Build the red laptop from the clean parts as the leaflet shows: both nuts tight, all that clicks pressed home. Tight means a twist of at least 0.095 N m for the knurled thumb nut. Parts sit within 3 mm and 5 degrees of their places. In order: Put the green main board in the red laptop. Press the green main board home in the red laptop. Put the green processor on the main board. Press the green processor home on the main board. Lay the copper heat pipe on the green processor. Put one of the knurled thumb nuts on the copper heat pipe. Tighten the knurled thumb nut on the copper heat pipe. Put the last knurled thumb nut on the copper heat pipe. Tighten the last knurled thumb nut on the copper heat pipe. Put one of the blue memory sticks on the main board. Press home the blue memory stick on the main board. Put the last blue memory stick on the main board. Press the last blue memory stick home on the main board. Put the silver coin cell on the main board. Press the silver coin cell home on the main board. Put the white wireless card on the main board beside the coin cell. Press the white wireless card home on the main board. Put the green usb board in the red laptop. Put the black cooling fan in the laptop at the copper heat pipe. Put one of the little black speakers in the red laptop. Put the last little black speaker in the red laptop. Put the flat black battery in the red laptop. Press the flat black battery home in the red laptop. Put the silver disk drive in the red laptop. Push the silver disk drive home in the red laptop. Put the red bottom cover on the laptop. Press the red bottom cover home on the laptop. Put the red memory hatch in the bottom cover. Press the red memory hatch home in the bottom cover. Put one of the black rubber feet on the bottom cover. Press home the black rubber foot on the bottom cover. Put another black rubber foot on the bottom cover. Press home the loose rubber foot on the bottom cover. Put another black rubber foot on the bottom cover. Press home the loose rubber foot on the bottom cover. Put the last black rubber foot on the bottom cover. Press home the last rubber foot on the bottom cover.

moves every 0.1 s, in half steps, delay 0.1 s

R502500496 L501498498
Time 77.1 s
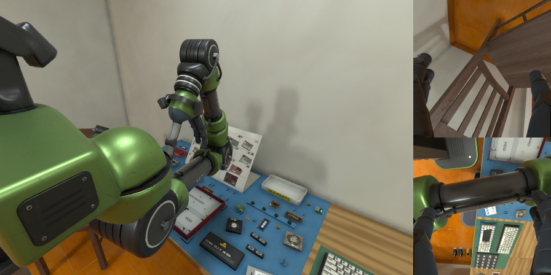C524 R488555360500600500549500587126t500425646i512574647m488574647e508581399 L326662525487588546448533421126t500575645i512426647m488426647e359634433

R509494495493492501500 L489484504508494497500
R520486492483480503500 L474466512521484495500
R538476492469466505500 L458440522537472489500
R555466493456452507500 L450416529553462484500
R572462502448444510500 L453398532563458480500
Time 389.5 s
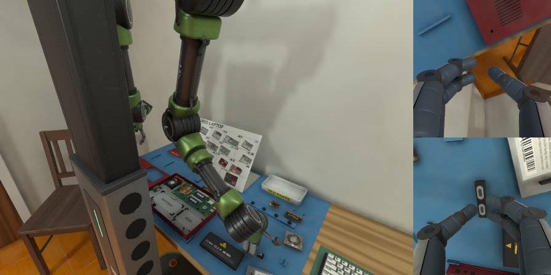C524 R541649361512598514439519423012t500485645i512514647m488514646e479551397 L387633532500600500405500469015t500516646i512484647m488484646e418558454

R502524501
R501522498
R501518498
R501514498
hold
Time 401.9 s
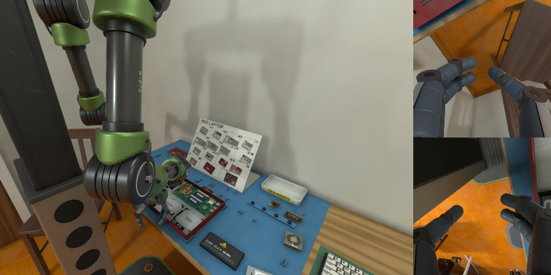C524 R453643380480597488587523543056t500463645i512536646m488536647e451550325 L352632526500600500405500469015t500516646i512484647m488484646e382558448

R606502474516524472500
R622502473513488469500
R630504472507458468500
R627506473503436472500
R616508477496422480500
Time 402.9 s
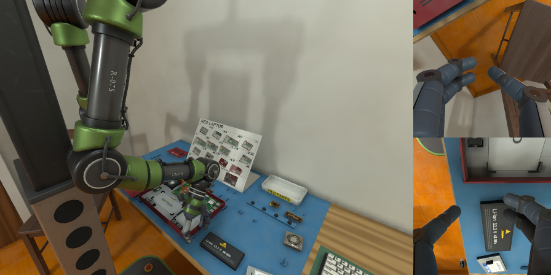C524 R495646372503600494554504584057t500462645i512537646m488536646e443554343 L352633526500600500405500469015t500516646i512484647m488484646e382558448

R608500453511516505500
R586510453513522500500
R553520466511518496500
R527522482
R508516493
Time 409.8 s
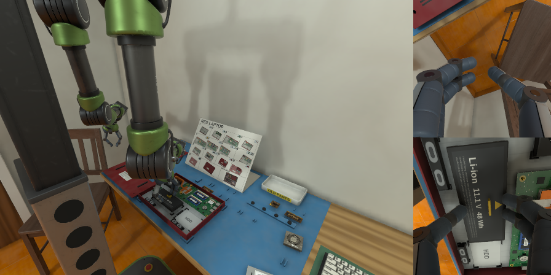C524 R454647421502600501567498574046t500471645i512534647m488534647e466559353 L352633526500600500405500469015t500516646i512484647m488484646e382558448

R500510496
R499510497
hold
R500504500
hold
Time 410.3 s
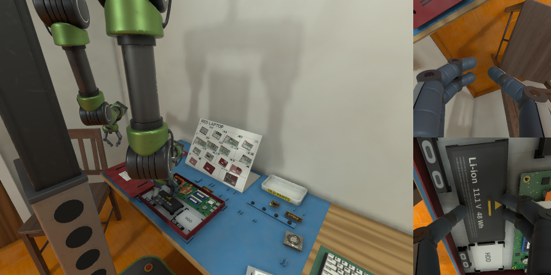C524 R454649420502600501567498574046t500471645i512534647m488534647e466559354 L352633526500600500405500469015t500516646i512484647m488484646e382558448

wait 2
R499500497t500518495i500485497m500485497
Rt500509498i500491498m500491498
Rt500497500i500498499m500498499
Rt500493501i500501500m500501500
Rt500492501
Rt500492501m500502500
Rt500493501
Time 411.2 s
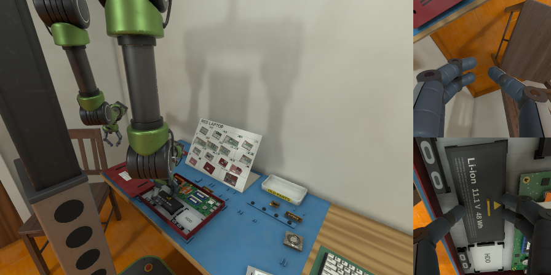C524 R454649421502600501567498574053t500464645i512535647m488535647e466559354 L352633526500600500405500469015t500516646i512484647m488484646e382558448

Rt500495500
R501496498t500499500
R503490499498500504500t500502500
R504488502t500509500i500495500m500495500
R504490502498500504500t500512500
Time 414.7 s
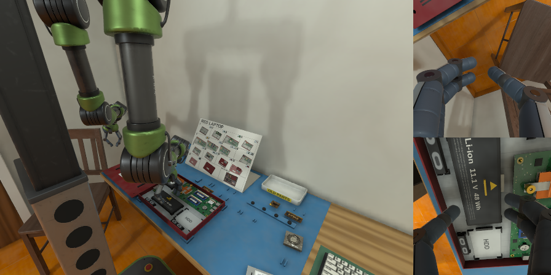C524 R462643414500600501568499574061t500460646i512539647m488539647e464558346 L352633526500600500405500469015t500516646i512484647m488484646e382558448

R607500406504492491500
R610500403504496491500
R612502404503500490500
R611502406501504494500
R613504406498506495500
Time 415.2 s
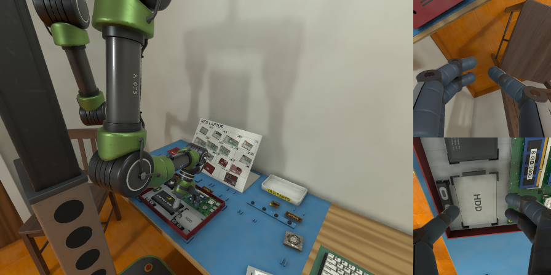C524 R485644396505600505566493575062t500460646i512539646m488539647e452555338 L352633526500600500405500469015t500516646i512484647m488484646e382558448

R612506404495508497500
R612506404494506499500
R609506400493502501500
R608504395492494503500
R605500391494486504500
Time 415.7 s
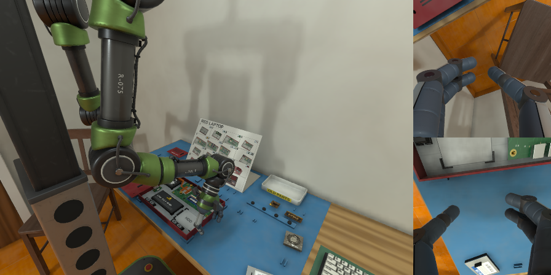C524 R507645376504600502568496573062t500460646i512539646m488539647e446556350 L352633526500600500405500469015t500516646i512484647m488484646e382558448

R602498388494478504500
R599496386496472504500
R597494385496468503500
R597494385496464503500
R597496385497464501500
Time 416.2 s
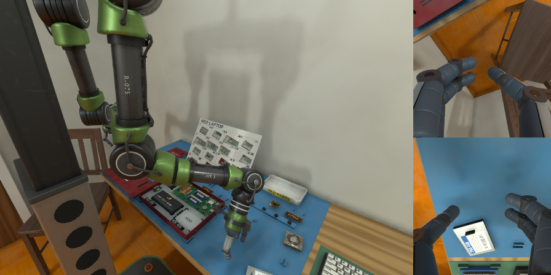C524 R527644354500600501554499584062t500460646i512539646m488539647e456558360 L352633526500600500405500469015t500516646i512484647m488484646e382558448

R592506394497466501500
R583518409497472501500
R558530437498482499500
R533532465
R512524486
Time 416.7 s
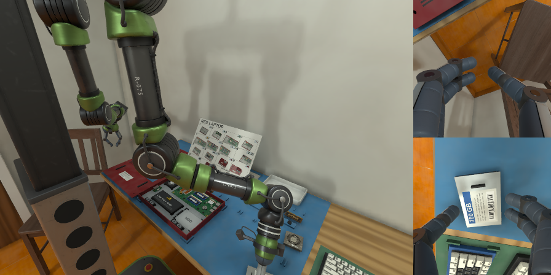C524 R542649338500600500538500592062t500460646i512539646m488539647e469559360 L352632526500600500405500469015t500516646i512484647m488484646e382558448

R504512496
hold
R501500498500500500500
hold
hold
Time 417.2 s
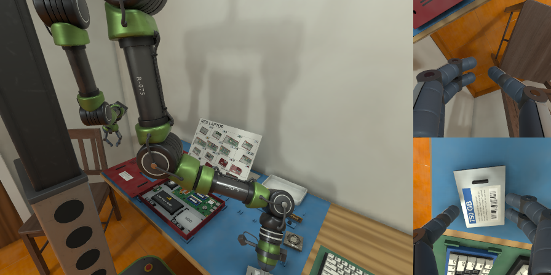C524 R542649337500600500538500593062t500460646i512539646m488539647e470559360 L352633526500600500405500469015t500516646i512484647m488484646e382558448

R502504501
R501510503500498500500
R501516503
R499520502
R500518500
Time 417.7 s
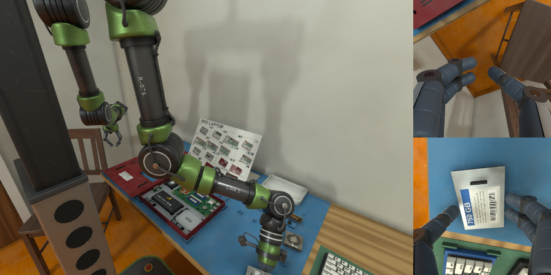C524 R543652338500600500537500593062t500460646i512539646m488539647e472559360 L352633526500600500405500469015t500516646i512484647m488484646e382558448

R498514499
R499508497
hold
hold
hold
Rt500505500i500495500m500495500
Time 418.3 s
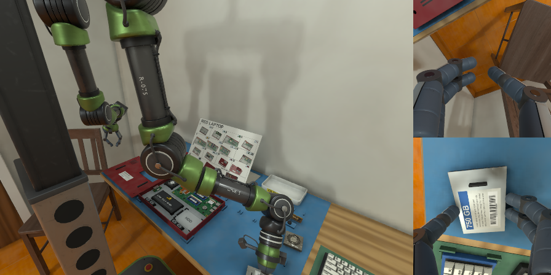C524 R543654338500600500537500593059t500461646i512537647m488538647e473559360 L352633526500600500405500469015t500516646i512484647m488484646e382558448

hold
Rt500505500i500495500m500495500
Rt500505500i500501500m500501500
R498502499t500505500i500501500
Rt500505500
Rt500505500
Rt500506500
hold
Rt500506500
Rt500504499i500497500m500497500
Rt500510497i500492499m500492499
Rt500516495i500488498m500487498
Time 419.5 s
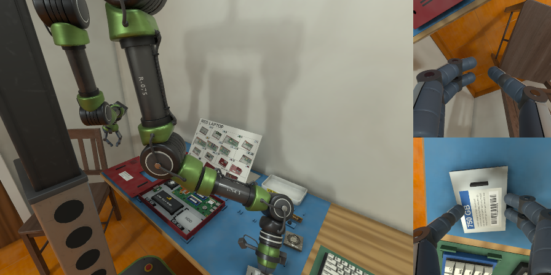C524 R543653338500600500537501593052t500467646i512536647m488537647e473559360 L352633526500600500405500469015t500516646i512484647m488484646e382558448

Rt500518495i500487498m500487498
hold
hold
R500494500
R499482502500498500500
R497458505497492501500
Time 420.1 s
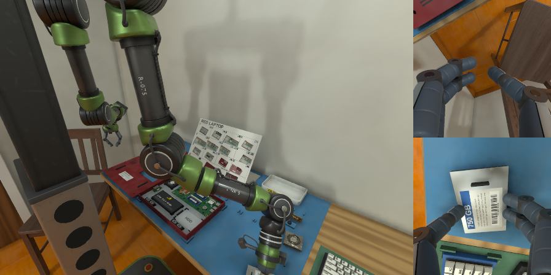C524 R543653338500600500537500593050t500469645i512536647m488536647e472559360 L352633526500600500405500469015t500516646i512484647m488484646e382558448

R490438511497484501500
R471434532494470504500
R448442555491458505500
R435464573488446505500
R432482580488440507500
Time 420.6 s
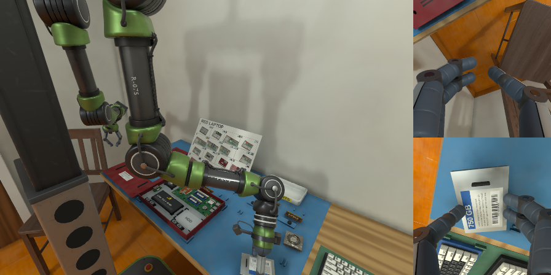C524 R535641347498600494512506599050t500469645i512536647m488536647e459559360 L352633526500600500405500469015t500516646i512484647m488484646e382558448

R432494578488436510500
R437500574490436511500
R440502568492436512500
R442504563494436513500
R444502559496436513500
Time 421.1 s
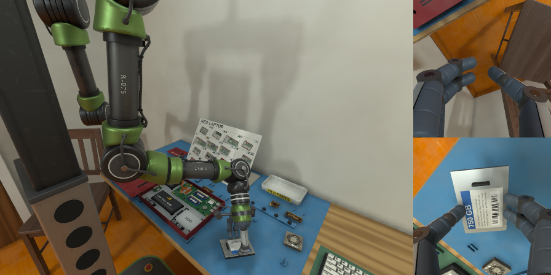C524 R523641361495599485471513595050t500469645i512536647m488536647e448557352 L352633526500600500405500469015t500516646i512484647m488484646e382558448

R446502556497436514500
R447500549500434513500
R448500546504434511500
R451498541506434510500
R451498536509436509500
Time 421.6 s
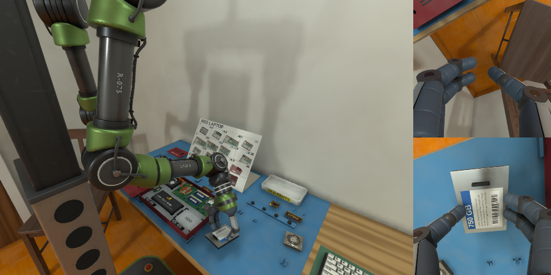C524 R512641372495598482427509568049t500470645i512536647m488536647e444554341 L352633526500600500405500469015t500516646i512484647m488484646e382558448

R453498532511436510500
R454496531512436508500
R455496532512436508500
R455496529513436506500
R457496528513434506500
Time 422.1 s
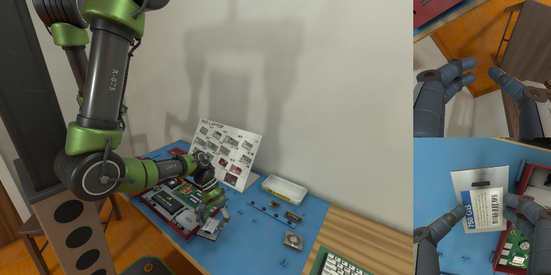C524 R502641379497599487404500529049t500470645i512536647m488536647e442550328 L352633526500600500405500469015t500516646i512484647m488484646e382558448

R456498525513434504500
R458498526513434504500
R458498526512436504500
R458496526510436503500
R457498528511434501500
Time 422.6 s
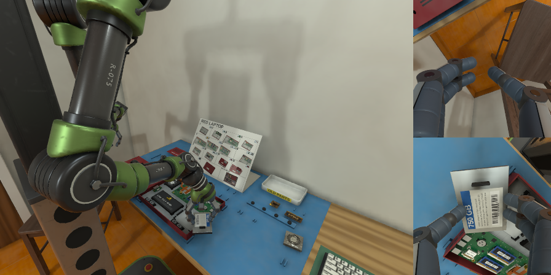C524 R495641384498600493401497487048t500470645i512536647m488536647e444545317 L352633526500600500405500469015t500516646i512484647m488484646e382558448

R456498530511434501500
R456500530509434500500
R456502534506434501500
R456506534506436501500
R456518534504442500500
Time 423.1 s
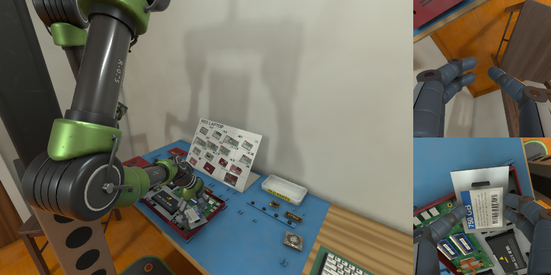C524 R486641391500600498418499443048t500471645i512536647m488536647e453543309 L352633526500600500405500469015t500516646i512484647m488484646e382558448

R463530531504450500500
R474534521502466501500
R487532509502480501500
R494520504
Rt500515496i500486498m500487498
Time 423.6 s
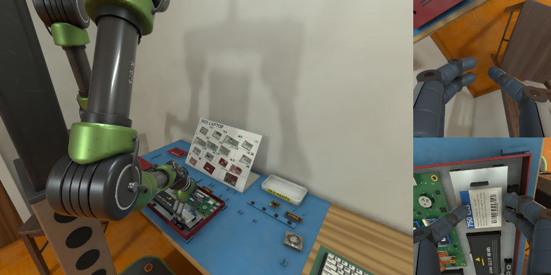C524 R481647396500600500433500425028t500482642i512527645m488528645e459544311 L352633526500600500405500469015t500516646i512484647m488484646e382558448

Rt500510498i500490498m500490498
Rt500494505i500500502m500500502
Rt500495505i500499502m500499502
Rt500497504i500499502m500499502
Rt500503501i500496501m500496501
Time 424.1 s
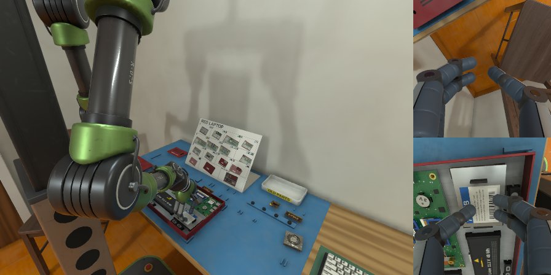C524 R481647396500600500434500425021t500483646i512521646m488521647e459544311 L352633526500600500405500469015t500516646i512484647m488484646e382558448

Rt500505500i500496500m500495500
Rt500505500i500495500m500494500
Rt500505500i500495500m500494500
Rt500505500i500495500m500494500
Rt500505500i500495500m500494500
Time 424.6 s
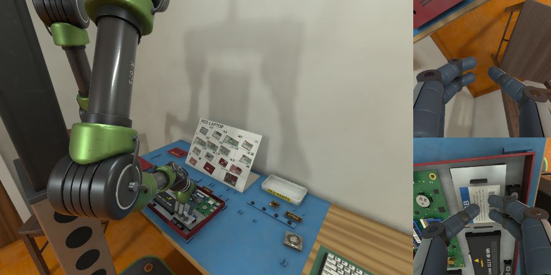C524 R481647396500600500434500425006t500491646i512514647m488513647e459544311 L352633526500600500405500469015t500516646i512484647m488484646e382558448

Rt500505500i500495500m500494500
Rt500493500i500501500m500502500
R501494498495502497500t500483500i500511500m500512500
R501488498492506494500t500475500i500520500m500521500
R501488498492506494500t500474500i500525500m500525500
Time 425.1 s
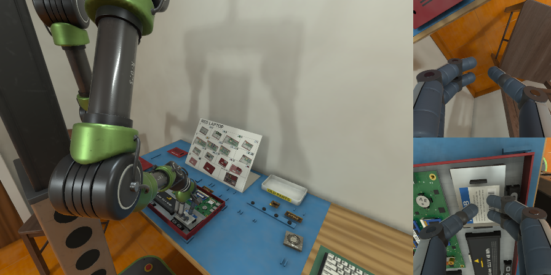C524 R481646395502600497432499426034t500474646i512525647m488524647e461545311 L352633526500600500405500469015t500516646i512484647m488484646e382558448

hold
hold
hold
hold
hold
hold
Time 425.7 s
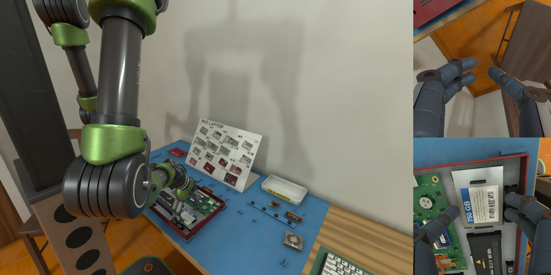C524 R481646395503600496432499427061t500460646i512539647m488539647e463545311 L352633526500600500405500469015t500516646i512484647m488484646e382558448

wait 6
R501506498
R503514499
R502518501
R500518500
R500516500
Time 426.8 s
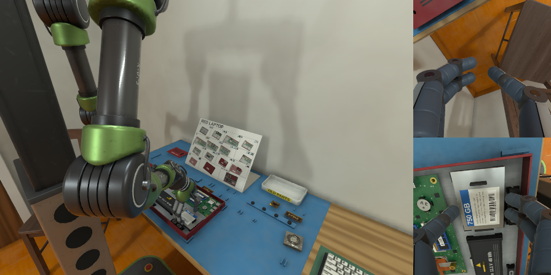C524 R481648395503600496432499427061t500460646i512539647m488539647e463546312 L352633526500600500405500469015t500516646i512484647m488484646e382558448

R501512498
R501508498
hold
hold
R498500499498500499500
Rt500505500i500495500m500495500
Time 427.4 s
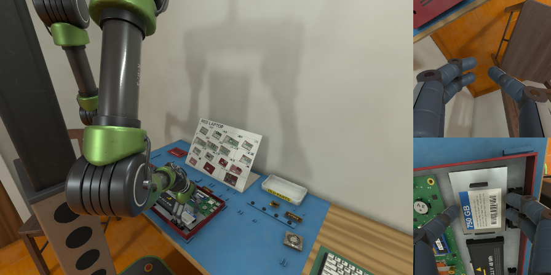C524 R481650395503600496431499427062t500460646i512539647m488539647e463546313 L352633526500600500405500469015t500516646i512484647m488484646e382558448

hold
Rt500505500i500495500m500495500
Rt500505500i500495500m500501500
Rt500505500i500495500
Rt500505500i500495500
Rt500506500i500495500
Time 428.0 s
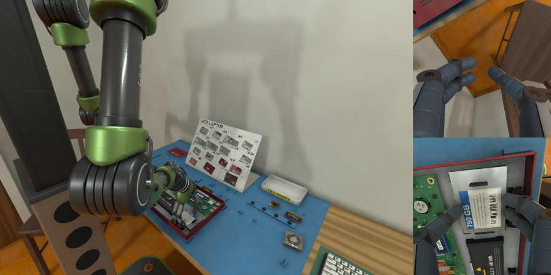C524 R481649396504600495431499427053t500465646i512534647m488537647e464546313 L352633526500600500405500469015t500516646i512484647m488484646e382558448

Ri500495500
Rt500502499i500499499m500499499
Rt500508498i500494499m500494499
Rt500514496i500489498m500489498
Rt500518495i500485497m500488498
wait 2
R500498496504498502500
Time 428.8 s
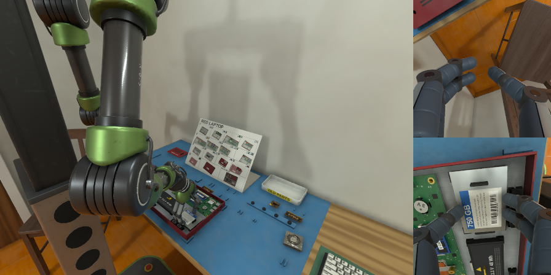C524 R481649396504600495431499427050t500467645i512535647m488535646e464546313 L352633526500600500405500469015t500516646i512484647m488484646e382558448

R499492497507496504500
R499488497508496506500
R497484496508496506500
hold
R498492499504498502500
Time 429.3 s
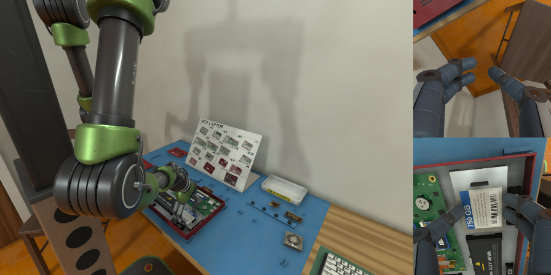C524 R481647395501600499433500426050t500468645i512535647m488535646e459545311 L352633526500600500405500469015t500516646i512484647m488484646e382558448

hold
hold
hold
hold
R502502501
